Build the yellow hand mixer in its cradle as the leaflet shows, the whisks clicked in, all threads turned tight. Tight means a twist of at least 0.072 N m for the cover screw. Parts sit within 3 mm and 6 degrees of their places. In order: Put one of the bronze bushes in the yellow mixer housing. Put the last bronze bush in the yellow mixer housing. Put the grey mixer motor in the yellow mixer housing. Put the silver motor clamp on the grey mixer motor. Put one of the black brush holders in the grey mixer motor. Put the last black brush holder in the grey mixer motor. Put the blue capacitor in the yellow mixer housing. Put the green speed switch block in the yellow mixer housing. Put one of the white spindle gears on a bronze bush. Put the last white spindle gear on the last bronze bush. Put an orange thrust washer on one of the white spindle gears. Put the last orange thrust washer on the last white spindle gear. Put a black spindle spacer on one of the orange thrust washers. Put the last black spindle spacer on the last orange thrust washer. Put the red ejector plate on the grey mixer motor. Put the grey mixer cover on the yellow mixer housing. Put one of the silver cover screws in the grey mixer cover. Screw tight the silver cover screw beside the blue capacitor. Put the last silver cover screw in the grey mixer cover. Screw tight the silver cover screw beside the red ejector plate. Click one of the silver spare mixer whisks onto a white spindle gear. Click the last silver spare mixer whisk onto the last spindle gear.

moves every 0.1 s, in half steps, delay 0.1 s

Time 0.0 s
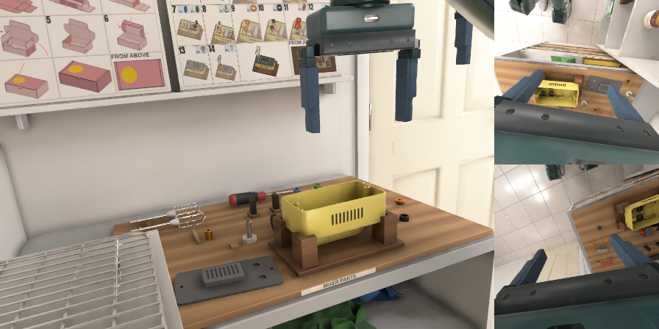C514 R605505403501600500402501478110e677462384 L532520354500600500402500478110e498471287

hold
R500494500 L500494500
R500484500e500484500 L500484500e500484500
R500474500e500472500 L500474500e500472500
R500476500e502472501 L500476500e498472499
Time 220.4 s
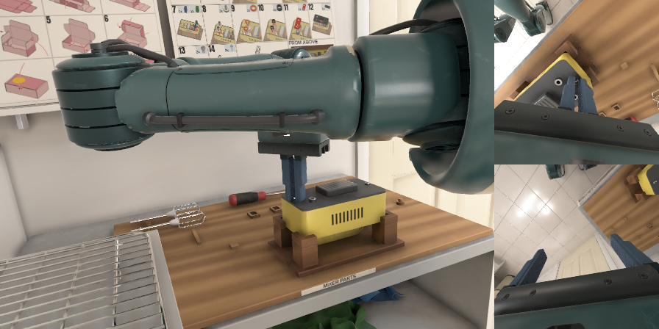C514 R621500406501600500401501517110e680457361 L517555391499600500417499555007e466504336

L500500500498500499510
L500500500498500499506
L500500500500500500500
hold
L500500500500474500500
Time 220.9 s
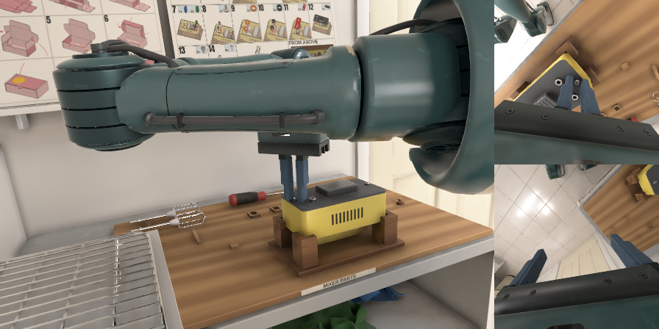C514 R621500406501600500401501517110e680457361 L517555391500600500417500556013e466504336

L499500502500426500500
L499500502500392500500
L498500499500382500500
L498500499500380500500
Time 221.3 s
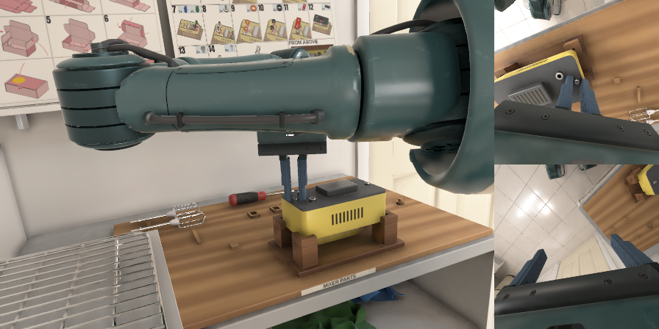C514 R621500406501600500401501517110e680457361 L517555391500600500401500512013e466504336

L498500499500380500500
L500500500500380500500
L500500500500380500500e498504499
L500500500500380500500
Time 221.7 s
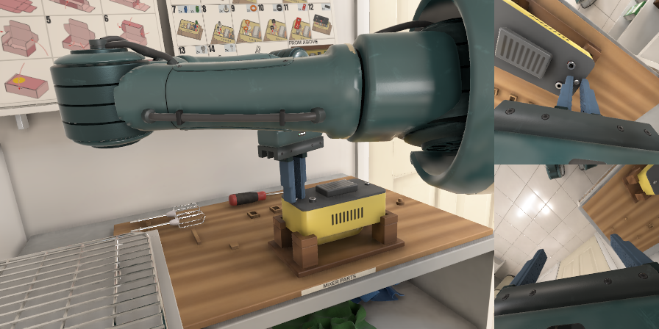C514 R621500406501600500401501517110e680457361 L517555391500600500429500430013e466504335

L498498499500382500500
L499500497500382500500
L501500498500378500500
L501500498500380500500
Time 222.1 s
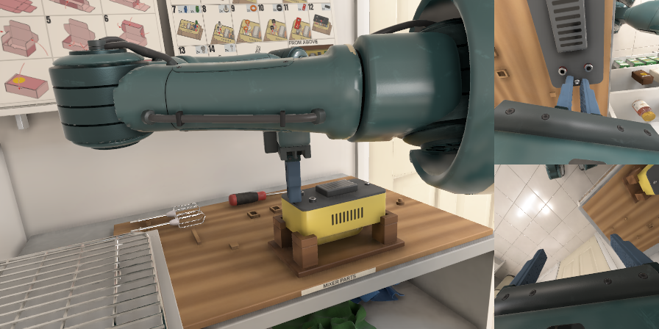C514 R621500406501600500401501517110e680457361 L516555390500600500510500400013e465504335

L500500500500382500500
L500500500500380500500
L500500500500380500500e499506502
L501500498500380500500
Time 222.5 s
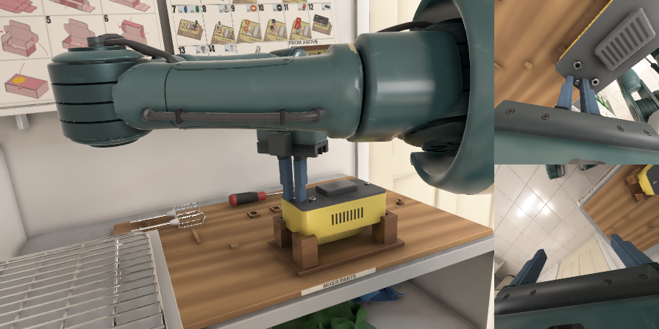C514 R621500406501600500401501517110e680457361 L517555390500600500584500446013e465503334

L503500499500380500500
L503500499500382500500
L502500501500382500500
L502500501500380500500
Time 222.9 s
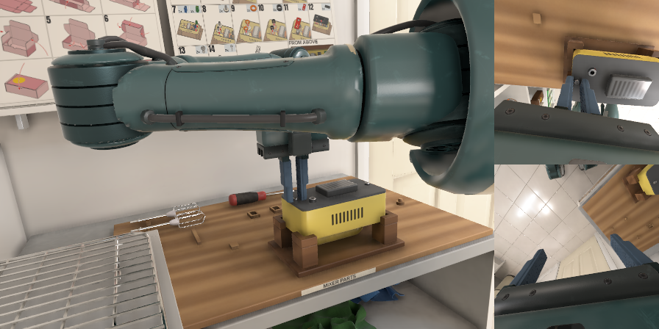C514 R621500406501600500401501517110e680457361 L517555390500600501595500531013e465504334

L502500501500378500500
L500500500498380499500
L499500502498380499500
L501500503500380500500
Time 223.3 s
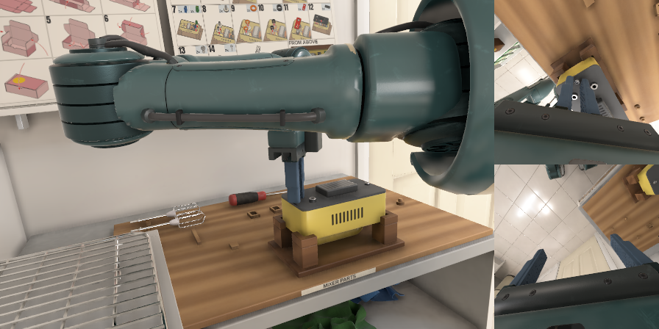C514 R621500406501600500401501517110e680457361 L517555390500600500534500594013e466503335

L501500503500380500500
L500500500500406500487
L500500500500454500500
hold
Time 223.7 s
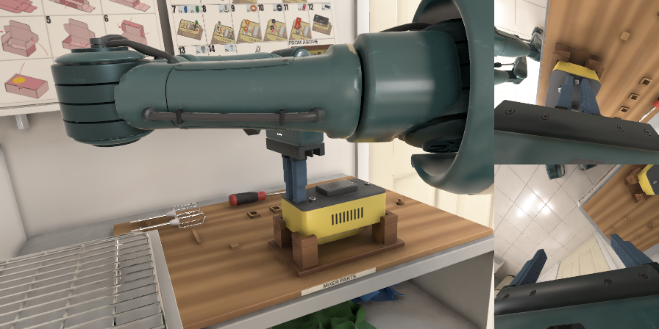C514 R621500406501600500401501517110e680457361 L517555391500600500455500589013e466503335

hold
L500500500500526500500e497508501
L500500500500574500500
L501500498500608500500
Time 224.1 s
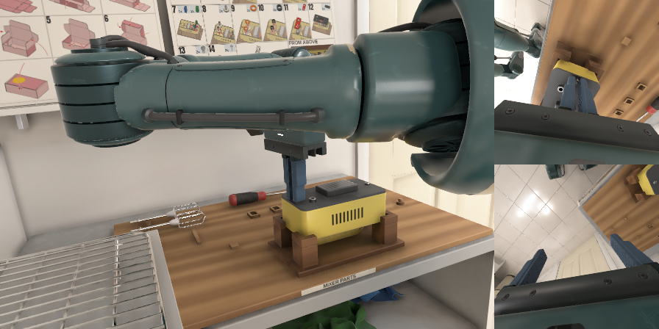C514 R621500406501600500401501517110e680457361 L517555390500600500457500590007e466504335

L501500498500618500500
L499500497500618500500
L498500499500620500500
L498500499500620500500
